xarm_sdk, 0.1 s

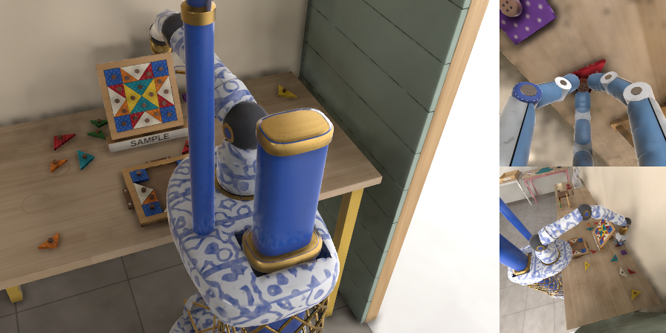R 666 41 25, -1 1 -100, -52 85 2, 11, tips 0 -13 147, 13 8 147, -11 6 147. Base. Camera -854 412 1107, 68 -31 -67, -39 -92 4
arm.set_servo_cartesian([665.6, 41.2, 25.4, 178.9, -0.3, -148.7])
arm.set_gripper_position(65)
arm.move_thumb(0.0, -13.1, 146.8)
arm.move_index(12.6, 7.5, 146.9)
arm.move_middle(-11.0, 6.3, 146.9)
base.move(0.0, 0.0, 0.0)

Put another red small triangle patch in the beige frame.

arm.set_servo_cartesian([665.7, 41.3, 26.1, 178.9, -0.3, -148.8])
arm.set_gripper_position(0)
arm.move_thumb(0.0, -10.1, 144.8)
arm.move_index(7.6, 4.5, 143.9)
arm.move_middle(-6.0, 3.3, 143.9)
base.move(0.1, 0.0, 0.0)
